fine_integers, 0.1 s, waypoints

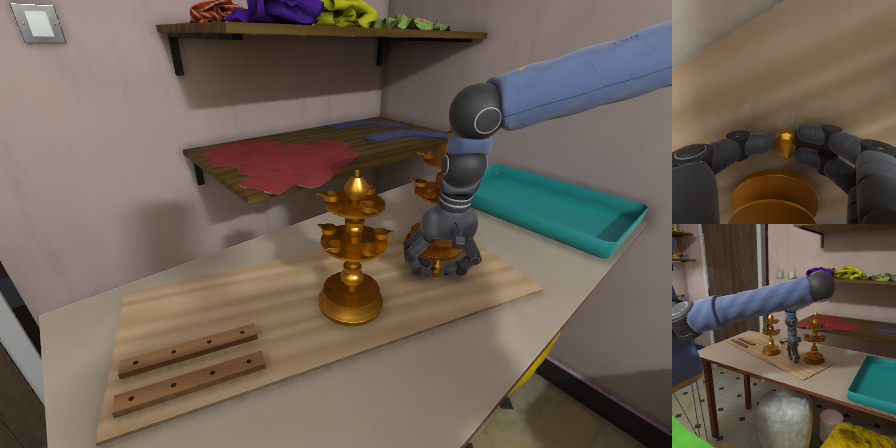R 660 -393 17, 8 -6 -100, 64 77 1, 27, tips 0 -26 158, 15 24 160, -15 24 160. Camera 282 136 478, 73 -48 -49, -55 -84 2
65988,-39302,1711,10424,28619,-368,2710,0,-2563,15847,1517,2397,16023,-1517,2398,16016

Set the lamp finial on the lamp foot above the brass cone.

66006,-39251,1399,10404,28602,-340,2715,0,-2544,15874,1517,2402,16068,-1517,2400,16038
